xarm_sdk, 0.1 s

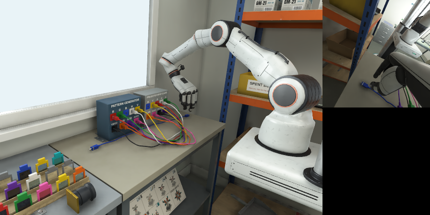R 581 -262 67, -1 -14 -99, -99 14 -1, 4, tips 21 48 177, 22 85 178, 9 62 105, -14 57 94, -30 56 85. Base. Camera 6 783 427, 56 -77 -30, -79 -60 6
arm.set_servo_cartesian([581.1, -262.4, 66.5, -179.2, -8.1, -98.1])
arm.set_gripper_position(28)
arm.move_thumb(21.2, 47.6, 176.9)
arm.move_index(22.1, 85.1, 178.3)
arm.move_middle(9.3, 61.6, 104.9)
arm.move_ring(-14.3, 57.4, 93.9)
arm.move_little(-30.2, 55.5, 84.6)
base.move(0.0, 0.0, 0.0)

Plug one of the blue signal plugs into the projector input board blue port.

arm.set_servo_cartesian([588.5, -272.9, 55.9, -179.3, -8.2, -99.5])
arm.set_gripper_position(44)
arm.move_thumb(21.2, 45.6, 176.9)
arm.move_index(22.1, 87.0, 178.3)
arm.move_middle(9.2, 62.2, 104.4)
arm.move_ring(-14.4, 57.5, 93.4)
arm.move_little(-30.3, 55.8, 85.0)
